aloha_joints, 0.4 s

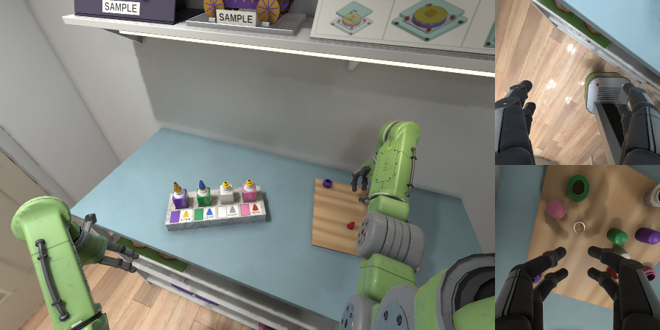R joints 36 15 67 24 128 137 -86, 501 -499 81, -1 1 -100, -100 3 1, 31, tips 19 -23 146, 18 23 147, -18 23 147, -18 -23 147. L joints 23 -36 88 66 74 -163 140, 395 333 74, 0 0 -100, 0 -100 0, 126, tips 18 74 147, 18 -74 147, -18 -74 147, -18 74 147. Torso joints 710. Base. Head -10 45. Camera 113 -15 690, 70 -12 -71, -17 -99 0
[0.410, -0.631, 1.535, 1.154, 1.284, -2.848, 2.444, 1.00, 0.018, 0.074, 0.147, 0.018, -0.074, 0.147, -0.018, -0.074, 0.147, -0.018, 0.074, 0.147, 0.623, 0.270, 1.173, 0.427, 2.235, 2.398, -1.506, 0.24, 0.019, -0.023, 0.146, 0.018, 0.023, 0.147, -0.018, 0.023, 0.147, -0.018, -0.023, 0.147, 0.710, 0.000, 0.000, 0.000, -0.173, 0.784]

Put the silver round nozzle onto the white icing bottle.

[0.410, -0.631, 1.535, 1.154, 1.283, -2.848, 2.444, 1.00, 0.018, 0.074, 0.147, 0.018, -0.074, 0.147, -0.018, -0.074, 0.147, -0.018, 0.074, 0.147, 0.668, 0.327, 1.066, 0.440, 2.284, 2.326, -1.463, 0.24, 0.019, -0.024, 0.146, 0.018, 0.024, 0.147, -0.018, 0.023, 0.146, -0.018, -0.023, 0.147, 0.710, 0.000, 0.000, 0.000, -0.173, 0.784]
